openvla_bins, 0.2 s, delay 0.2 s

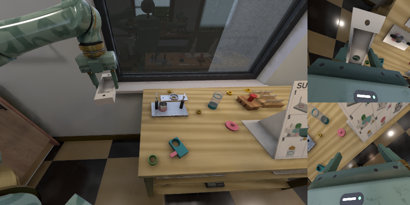R 429 92 231, 21 36 91, 89 31 -33, 110. L -182 -64 405, 2 74 67, 98 -15 13, 57. Base. Camera 438, 0 -75 -67

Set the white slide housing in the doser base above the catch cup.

128 128 128 128 128 128 255 128 128 128 128 128 128 109 122 140 129
